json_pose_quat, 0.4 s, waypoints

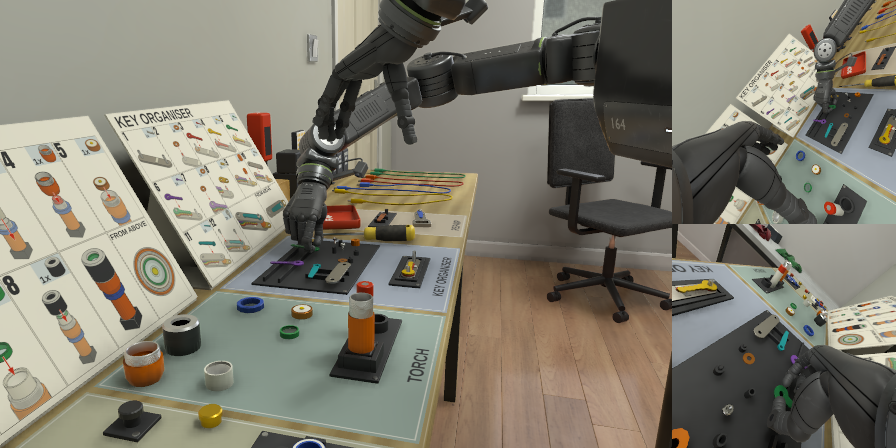R 588 -183 13, 0 1 -100, 41 91 0, 7, tips 15 24 91, 15 52 92, 6 37 56, -8 34 50, -18 34 45. L 541 92 242, 0 0 -100, -72 70 0, 81, tips 13 10 103, 18 -89 104, 3 -90 105, -11 -90 102, -24 -88 86. Base. Camera 661 693 307, -12 -95 -27, -99 13 -1
{"right": {"position": [0.588, -0.183, 0.013], "rotation": [0.001, -0.212, -0.977, -0.003], "gripper": 0.007, "thumb": [0.015, 0.024, 0.091], "index": [0.015, 0.052, 0.092], "middle": [0.006, 0.037, 0.056], "ring": [-0.008, 0.034, 0.050], "little": [-0.018, 0.034, 0.045]}, "left": {"position": [0.541, 0.092, 0.242], "rotation": [0.001, 0.390, -0.921, -0.001], "gripper": 0.081, "thumb": [0.013, 0.010, 0.103], "index": [0.018, -0.089, 0.104], "middle": [0.003, -0.090, 0.105], "ring": [-0.011, -0.090, 0.102], "little": [-0.024, -0.088, 0.086]}, "base": [0.000, 0.000, 0.000]}

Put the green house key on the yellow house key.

{"right": {"position": [0.566, -0.163, 0.039], "rotation": [0.002, -0.326, -0.945, -0.003], "gripper": 0.000, "thumb": [0.015, 0.029, 0.089], "index": [0.015, 0.048, 0.091], "ring": [-0.008, 0.035, 0.050]}, "left": {"position": [0.541, 0.093, 0.242], "rotation": [0.001, 0.392, -0.920, -0.001]}}
